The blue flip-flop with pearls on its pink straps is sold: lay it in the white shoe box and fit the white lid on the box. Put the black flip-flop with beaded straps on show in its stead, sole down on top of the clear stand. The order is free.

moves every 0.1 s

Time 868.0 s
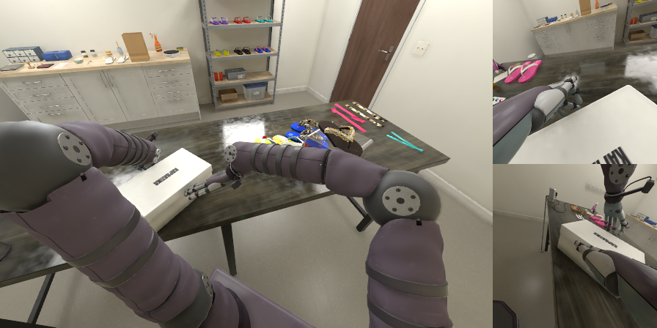C544 R471648347491596473404499527032t561618583i527660610m504671616r482658616l459634600e561566294 L405642387529594516576487437000t565384584i545412622m524398656r487402636l472392620e440539286

hold
hold
hold
R497500502 L504495496
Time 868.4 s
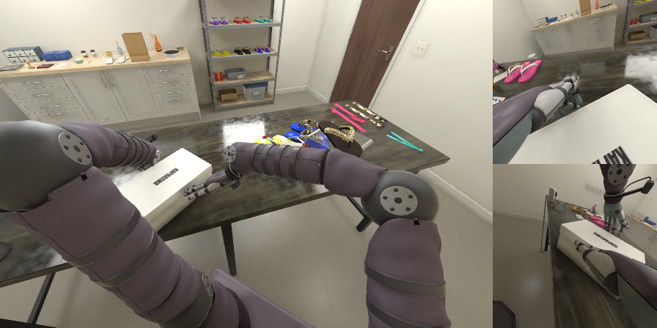C544 R471649347491596473404499527032t561618583i527660610m504671616r482658616l459634600e561566294 L405642387529594516576487437000t565384584i545412622m524398656r487402636l472392620e440539287

R493500504 L508491493500499499500
R491499505 L510491491
R492499505 L510494491
R494499504 L508497492500500500500
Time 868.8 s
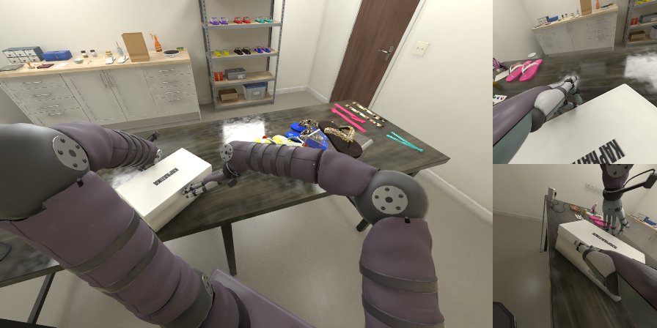C544 R468649349491596473404499527031t561618583i527660610m506669618r482658616l459634600e559567296 L407640385530594517577487438000t565384584i545412622m525396656r487401635l472392620e441538284

R495499503 L506498494m500502500
Rm498503497 L505499496r501503501
Rm496504495 Lr501506501
R498498499m496504495r499504494 L504498498m500504501r502511502
